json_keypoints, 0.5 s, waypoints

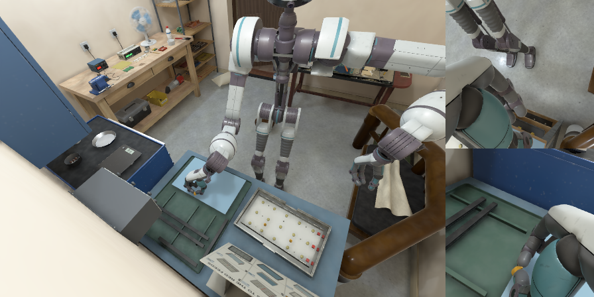R 639 -287 60, 32 -1 -95, 0 -100 1, 0, tips 25 44 134, 27 70 136, 9 55 84. L 417 460 204, 39 24 -89, 67 58 45, 25, tips 22 -36 153, 30 -81 154, 6 -81 155. Base. Camera 1038 142 992, -59 -33 -74, -38 92 -10
{"right": {"points": [600.2, -286.0, 174.2, 638.5, -276.7, 60.4, 638.6, -296.7, 60.5], "thumb": [24.5, 44.2, 133.5], "index": [27.4, 70.1, 135.8], "middle": [9.0, 54.9, 84.1]}, "left": {"points": [370.4, 431.7, 310.7, 432.6, 473.4, 214.3, 402.4, 447.2, 193.9], "thumb": [21.5, -35.6, 153.1], "index": [29.5, -80.8, 154.5], "middle": [6.2, -80.7, 154.9]}, "base": [0.0, 0.0, 0.000]}

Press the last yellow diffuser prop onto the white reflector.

{"right": {"points": [575.5, -163.0, 178.6, 627.6, -148.1, 71.0, 634.3, -166.7, 73.5], "thumb": [25.0, 47.7, 131.9], "index": [28.1, 66.2, 134.0], "middle": [9.0, 55.4, 82.1]}, "left": {"points": [370.0, 431.8, 310.6, 432.1, 473.5, 214.1, 402.1, 447.5, 193.9], "thumb": [21.5, -35.1, 153.1], "index": [29.5, -80.9, 154.5], "middle": [6.2, -80.8, 154.9]}}
